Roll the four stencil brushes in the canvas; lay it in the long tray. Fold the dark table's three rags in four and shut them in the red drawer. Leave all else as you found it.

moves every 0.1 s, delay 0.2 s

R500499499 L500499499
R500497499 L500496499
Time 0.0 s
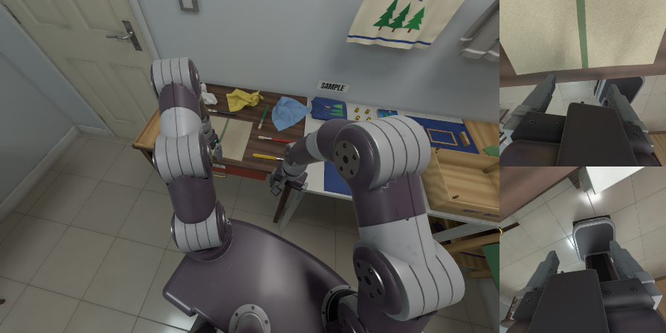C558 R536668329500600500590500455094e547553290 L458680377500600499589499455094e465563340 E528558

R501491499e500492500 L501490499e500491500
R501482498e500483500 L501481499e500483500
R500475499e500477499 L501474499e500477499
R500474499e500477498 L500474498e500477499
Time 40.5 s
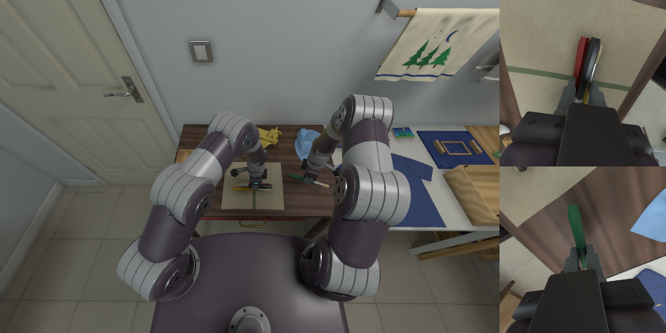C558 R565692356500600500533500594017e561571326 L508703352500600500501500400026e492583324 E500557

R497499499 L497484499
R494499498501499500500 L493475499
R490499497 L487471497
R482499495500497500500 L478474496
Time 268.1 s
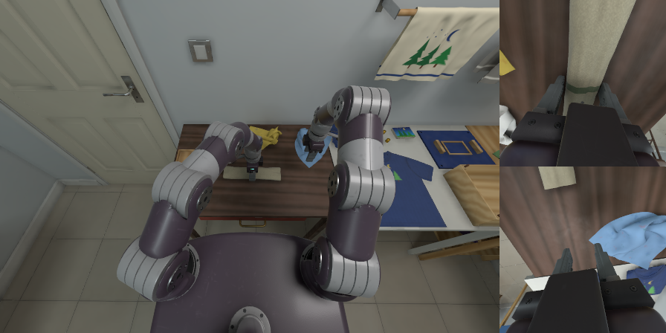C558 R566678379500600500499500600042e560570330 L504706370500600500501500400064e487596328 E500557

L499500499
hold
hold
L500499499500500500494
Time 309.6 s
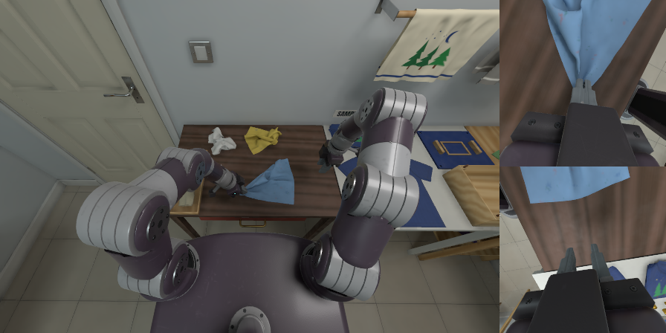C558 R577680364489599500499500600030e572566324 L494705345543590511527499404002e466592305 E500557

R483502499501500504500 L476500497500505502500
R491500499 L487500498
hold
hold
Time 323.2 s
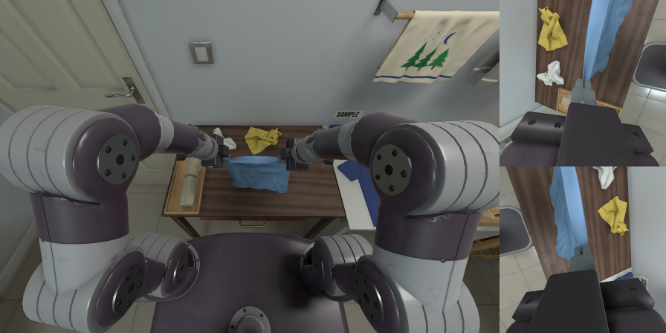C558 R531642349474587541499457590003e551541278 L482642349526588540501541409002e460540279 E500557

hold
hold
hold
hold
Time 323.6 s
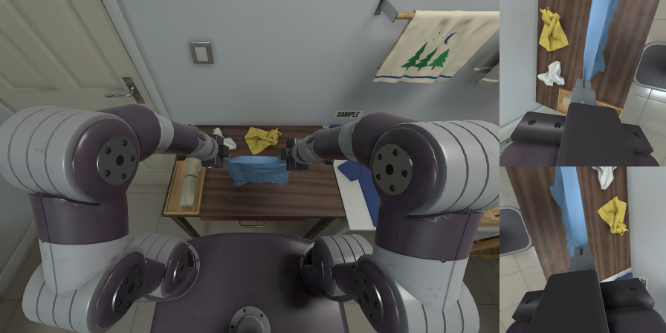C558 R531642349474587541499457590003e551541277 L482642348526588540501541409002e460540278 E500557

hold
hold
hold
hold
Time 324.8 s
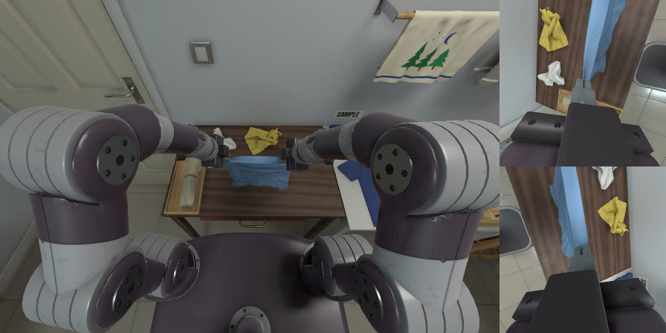C558 R531642349474587541499457590003e551541277 L482642348526588540501541409002e460540278 E500557

hold
hold
hold
hold
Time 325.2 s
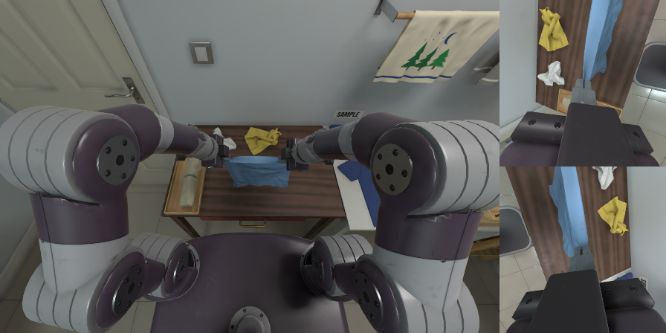C558 R531642349474587541499457590003e551541277 L482643348526588540501541409002e460540278 E500557

hold
R500500498 L500500499
R500504494497500499500 L500504495497499501500
R500508490494501498500e498492514 L500508489494499503500e502498505
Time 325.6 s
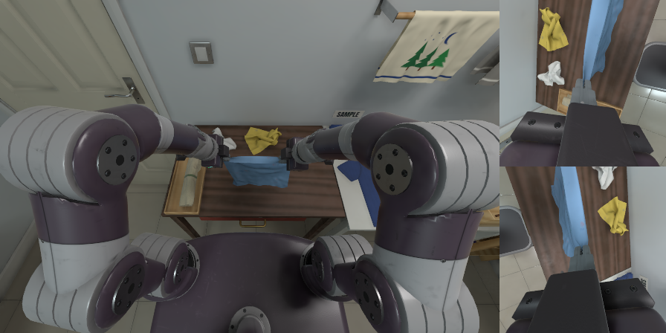C558 R531642349474587541499457590003e551541277 L482642348526588540501541409002e460540278 E500557

R499514485490501497500 L500514484490499504500
R499518481488501496500 L499517481488499504500
R500519482488501496500 L499520482489499504500
R500517486490501497500 L500518486491499503500
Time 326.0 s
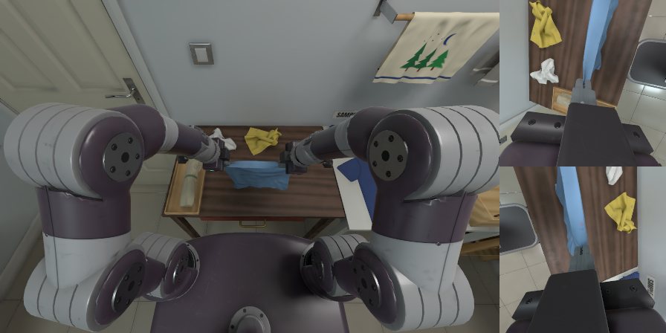C558 R531646346476590536499463593003e550539282 L482646346523591535501536407002e461541281 E500557

R500516490492501498500 L500516490492499502500
R500516494493500499500 L500515494493500502500
R500515503494500499500 L500515503494500501500
R500514511495500499500 L500515511495500501500
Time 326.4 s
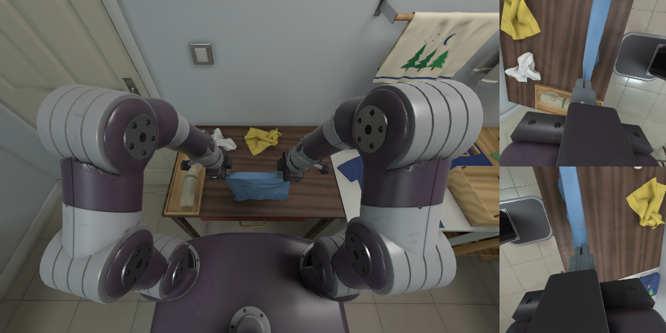C558 R531654339481596521499479598003e548540291 L482654339518596520501520402002e464541288 E500557

R501514517495500500500 L500515517495500501500
R501515519496500500500 L500515519495500500500
R501516521496500500500 L500516520496500500500
R500516521497500500500 L500517521497500500500
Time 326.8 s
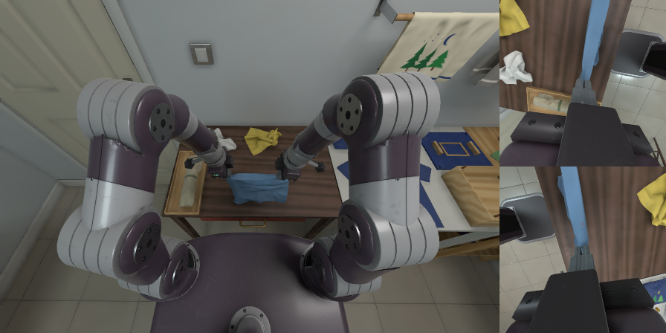C558 R531660342483598513499486599003e547544301 L482660341517598513501513401002e465546298 E500557

R500517523498501501500 L500518522498500499500
R501519523498500501500 L500519523498500499500
R501519524498500501500 L500520524498500499500
R501519524498500501500 L501520524
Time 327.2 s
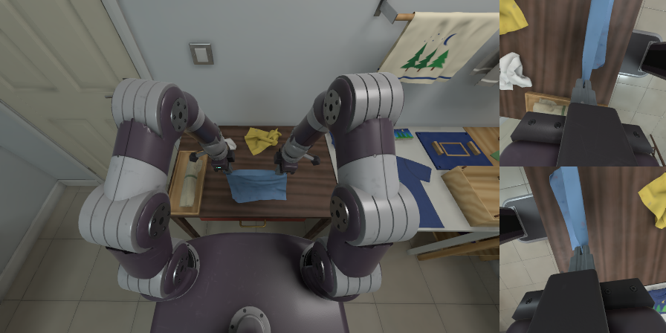C558 R531669352482598507499493600003e546552313 L482669351518598506500506400002e466554310 E500557

R501519525 L500520524499499499500
R501519524499500501500 L500520524498499499500
R500519524498500501500 L500519524498500499500
R500518523 L500518522499500499500
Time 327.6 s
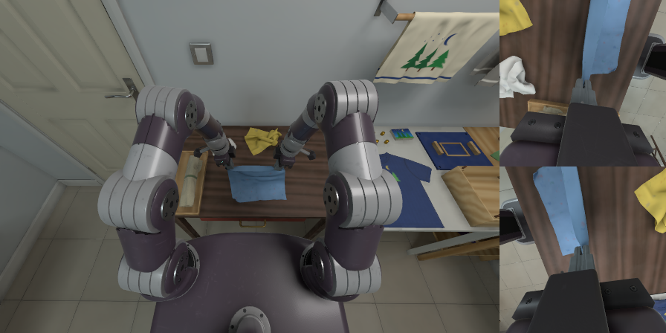C558 R531676361481598503499496600003e546562322 L482676360519598503500503400002e466564319 E500557

R501514518499500501500 L500514518500500499500
R501509512 L500510512500500499500
R500504506 L500504506
hold
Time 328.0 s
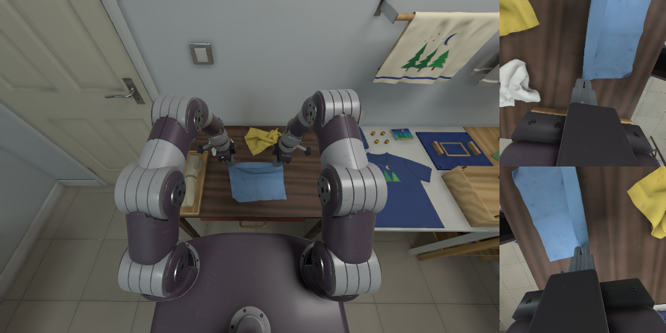C558 R531685371480598500498500600003e547572330 L482685370520598499501499400002e465575327 E500557

hold
hold
hold
R501500496 L501500496
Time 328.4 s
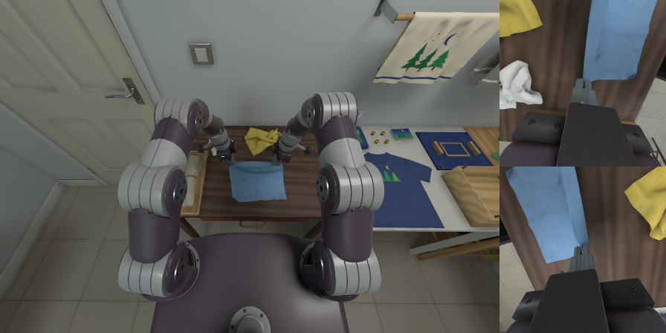C558 R531686373479598500498500600003e547574331 L482687372521598500501499400002e465576328 E500557

R503501492 L502501491500499500500
R504502488500499500500 L504503485500498500500
R505504484500498500500 L505505480499498500500
R505508482500498500500 L505507478499498500500
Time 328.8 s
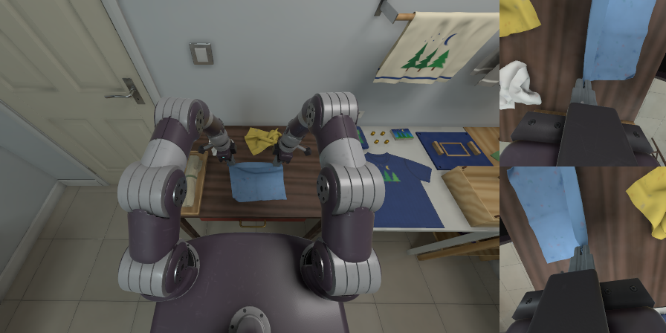C558 R531687372479598500499500600003e547573331 L482687371521598500501500400002e465576327 E500557

R505510482500498500500 L505509478500498500500
R505512482500498500500 L505511478500498500500
R504512482500498500500 L504513478
R504513482500498499500 L504513479500498500500
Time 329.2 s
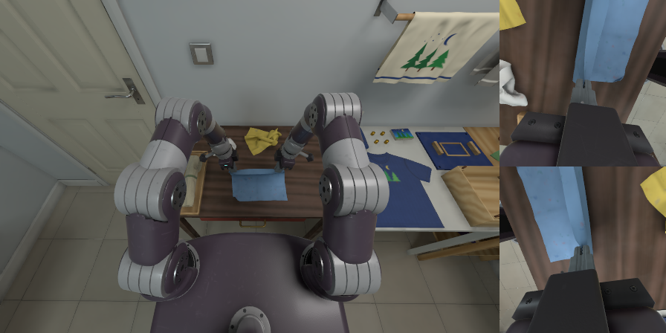C558 R533690365479598500496500600003e548573330 L485690363521598500505499400002e467575326 E500557

R503514483500498499500 L503514480
R503515484501498500500 L503514481
R502515485 L503515483501499500500
R503515485501499500500 L503515484
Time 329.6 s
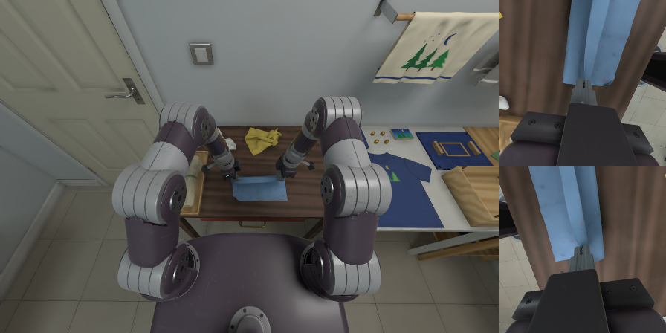C558 R535696358480598499493500600003e549576330 L486696355521598501507499400002e469577324 E500557

R502515486 L502515484501499500500
R501514488501500500500 L502514487501499500500
R501513490 L502513489
R501512492502500500500 L501512491501500500500
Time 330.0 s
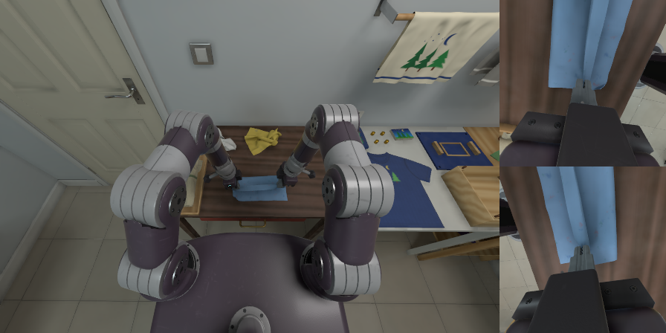C558 R537703353479598500491499600003e550580329 L488703348520598502508501400002e471581322 E500557

R500511493 L500510493
R500508494 L500508495501500500500
R500505496 L500506496
hold
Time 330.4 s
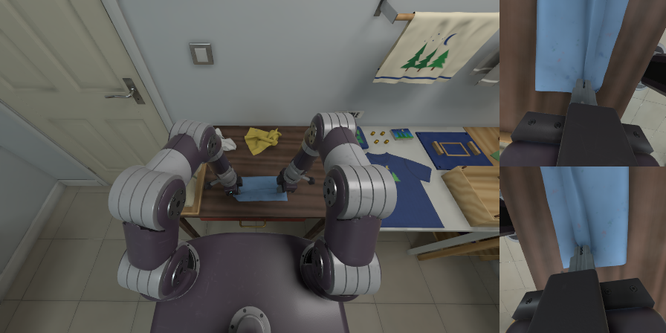C558 R537708349479598501491497600003e550585328 L488708345520598503508502400002e471586320 E500557

hold
L500502498
R499501499500500500507 L500502497500500500510
R499500497 L500501496500500500506
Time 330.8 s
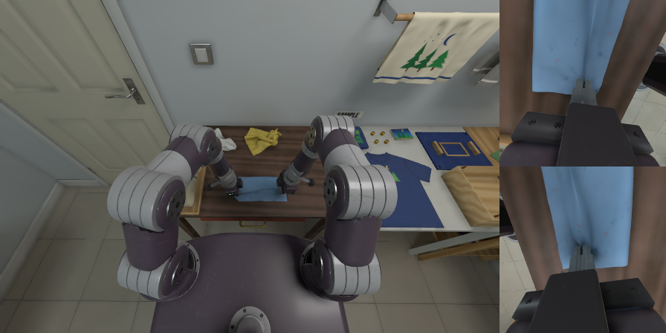C558 R537710349479598502491496600003e550586328 L489709344520598504508503400002e472587319 E500557

R499499495501500500508 L500500495500500500505
R500498494 L500498496
R500499494500500500508 L500499495500500500509
R500499494 L500499495
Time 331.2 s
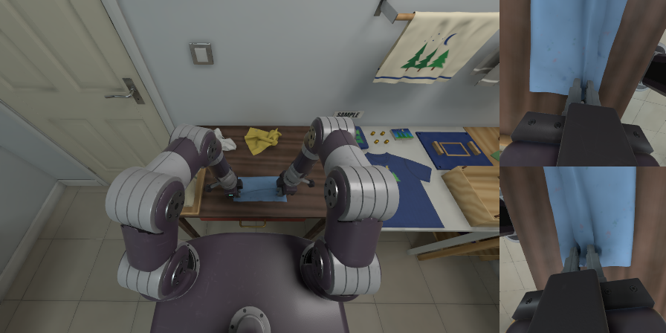C558 R537710347479598502491496600017e550586326 L489710343520598505509503400013e472587318 E500557

R499499494500500500509 L500499495500500500506
R499499494 L499499496
R500499494 L499499495
R500498494 L500498495
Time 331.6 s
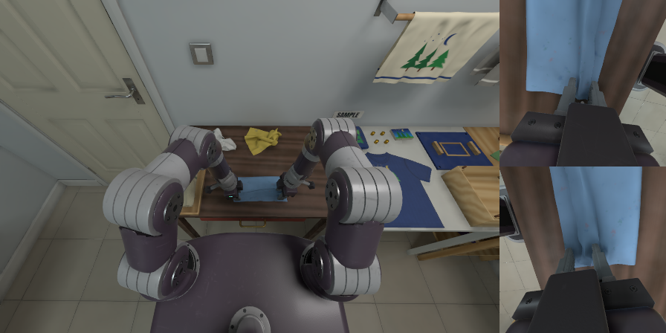C558 R537709345479598502491496600034e550586325 L489710341520598505508503400026e472587317 E500557

R500496495 L500496496
R500492495 L500492495
R500486496 L499486495
R499478497 L500478497
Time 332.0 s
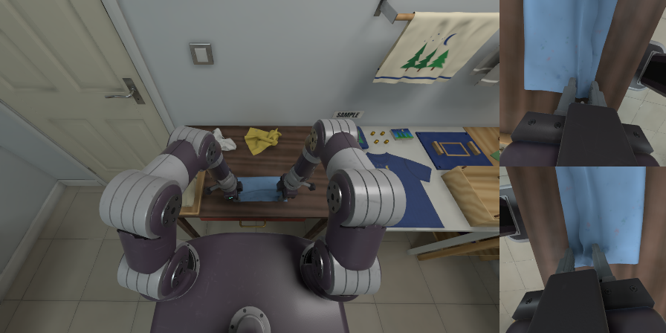C558 R537709343479598502491496600034e550585323 L489709340520598505509503400026e472586316 E500557

R499472498 L500472498
R500472498 L500472498
R500477499 L500477498
R500487499 L500487499
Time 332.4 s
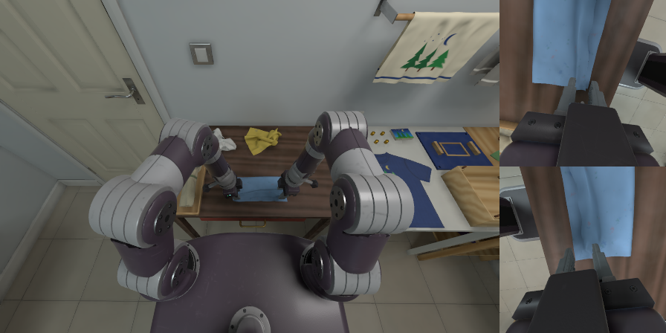C558 R537699343479598503491495600034e550577321 L489699339520598505509503400026e471578314 E500557

hold
hold
hold
B499500500
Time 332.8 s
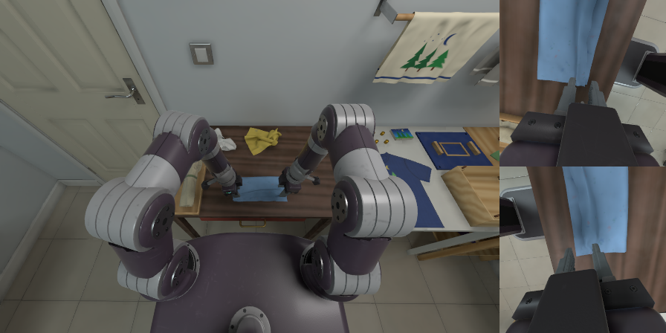C558 R537695343479598502491496600034e550572320 L489695339520598505509503400026e471573313 E500557

B492500500
B480500499
B465500499
B452500498
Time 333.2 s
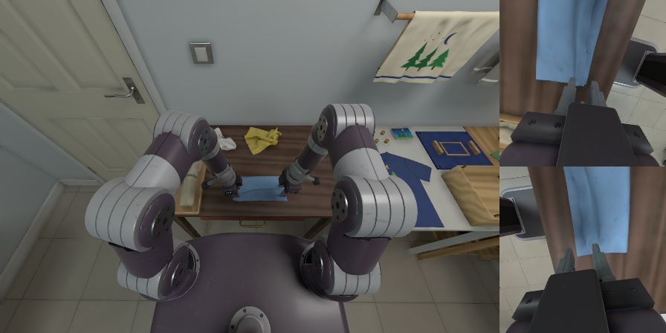C558 R537695342479598502491496600034e550572319 L489695338520598504509502400026e471573312 E500557

B443500498
B439500498
B438500498
B442500498
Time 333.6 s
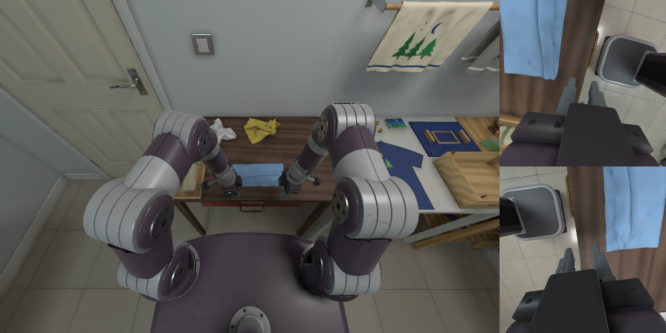C558 R537694342479598502491496600034e550571319 L489694338520598505508503400026e471572312 E500557

B449500498
B460500498
B474500499
B488500500
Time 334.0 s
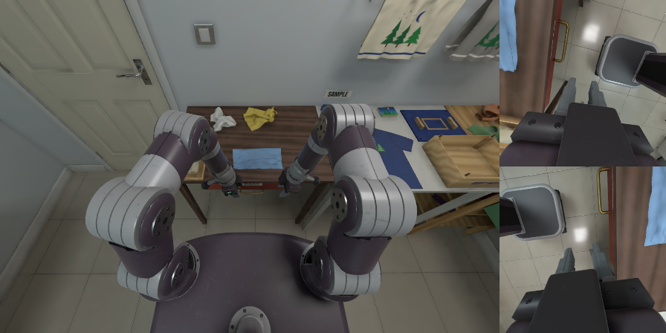C558 R537694344479598502491496600034e550572324 L489695340520598505509503400026e471573316 E500557

hold
hold
hold
hold
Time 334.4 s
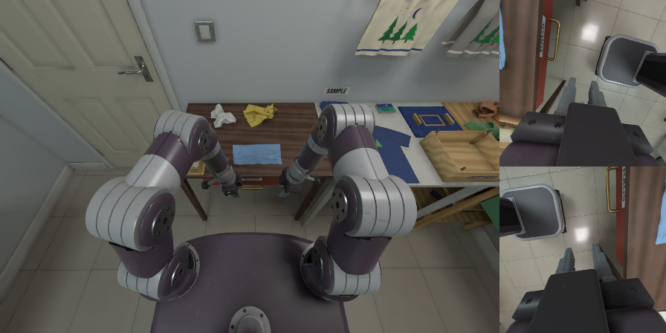C558 R537694344479598503491496600034e550572321 L489695340520598505509503400026e471573314 E500557

hold
hold
hold
hold
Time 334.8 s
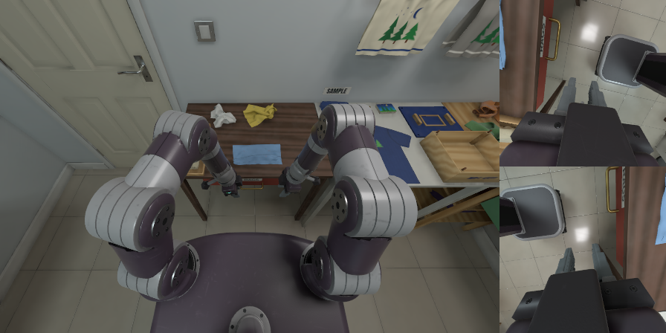C558 R537694343479598502491496600034e550572320 L489695339520598505509503400026e471573313 E500557

R496502503501501498500 L495497503500502502500
R491504507501502496497 L488494507500503504503
R485508514502503493500 L480491513499505506500
R481511519503504491500 L475489518499507507500
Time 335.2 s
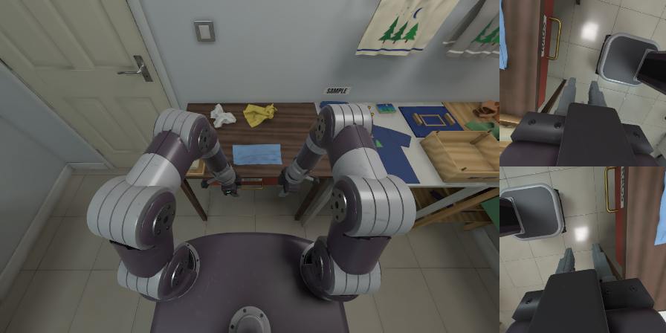C558 R537695343480598503492496600034e550572320 L488694340519598504507503400026e471572314 E500557

R478515520505504491500 L473488520499509508500
R476517518508504492500 L474488520499509508500
R477520515511503494500 L477489519500508507500
R478522511514502496500 L480490517500508505503
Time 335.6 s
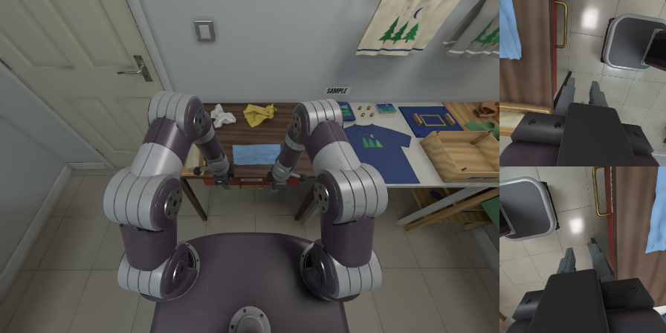C558 R529700350491599507496492600031e539575326 L479690346511599501497502400029e468567320 E500557

R478524508517501498500 L482491517500507504500
R478525507518500499500 L484492518501507504500
R479526507518500499500 L485493518501508503500
R479527507518500499500 L487493518500508502500
